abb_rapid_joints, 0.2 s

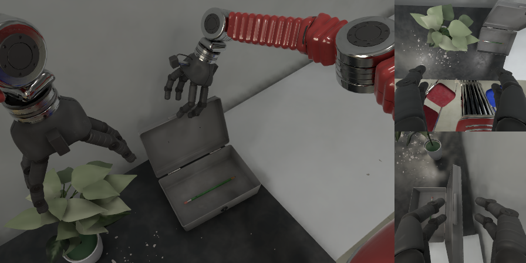R joints 90 22 -103 41 133 -65 13, 708 -136 242, 10 56 -82, 99 -10 5, 58, tips 18 -37 147, 18 37 147, -18 37 147, -18 -37 147. L joints 113 34 -92 96 -71 99 -27, 491 144 445, 0 0 -100, 0 -100 0, 126, tips 18 74 147, 18 -74 147, -18 -74 147, -18 74 147. Torso joints 485. Camera 136 110 860, 57 -29 -77, -55 -83 -10
T_ROB_R: MoveAbsJ [90.0,21.6,-103.4,41.2,133.0,-64.7,13.2], vmax, fine, tool0;
T_ROB_R: g_MoveTo 57.5;
T_ROB_R: Set_thumb [18.4,-36.6,147.1];
T_ROB_R: Set_index [18.4,36.9,146.8];
T_ROB_R: Set_middle [-18.4,36.9,146.8];
T_ROB_R: Set_ring [-18.4,-36.9,146.8];
T_ROB_L: MoveAbsJ [113.5,34.3,-91.6,95.9,-71.1,98.6,-27.3], vmax, fine, tool0;
T_ROB_L: g_MoveTo 126.1;
T_ROB_L: Set_thumb [18.4,74.0,146.6];
T_ROB_L: Set_index [18.4,-74.0,146.6];
T_ROB_L: Set_middle [-18.4,-74.0,146.6];
T_ROB_L: Set_ring [-18.4,74.1,146.5];
Set_torso [485.2];

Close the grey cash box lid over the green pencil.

T_ROB_R: MoveAbsJ [88.2,22.7,-103.3,43.8,132.2,-62.3,13.3], vmax, fine, tool0;
T_ROB_R: g_MoveTo 43.9;
T_ROB_R: Set_thumb [18.4,-31.6,146.1];
T_ROB_R: Set_index [18.4,29.9,145.8];
T_ROB_R: Set_middle [-18.4,29.9,145.8];
T_ROB_R: Set_ring [-18.4,-29.9,145.8];
T_ROB_L: MoveAbsJ [113.3,34.4,-91.7,96.0,-71.2,98.4,-27.3], vmax, fine, tool0;
Set_torso [486.7];
